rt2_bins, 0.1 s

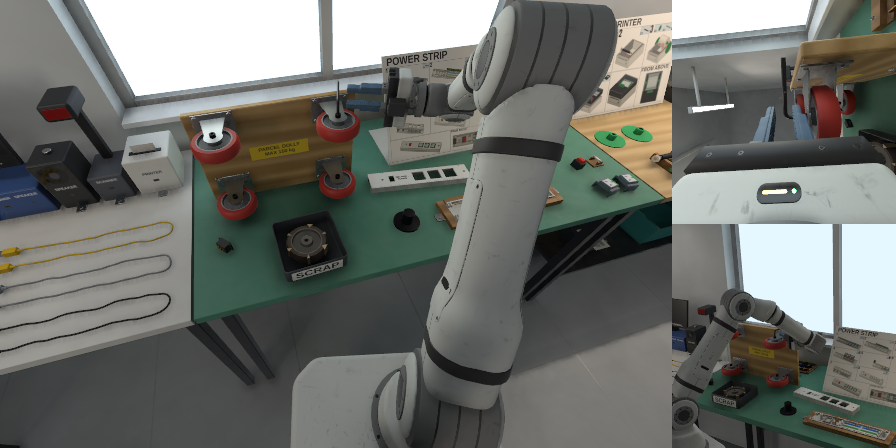R 628 79 286, 16 99 -1, 0 -1 -100, 24. Camera -1 146 633, 62 -3 -78, -5 -100 0

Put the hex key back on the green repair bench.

0 130 132 127 128 128 137 199
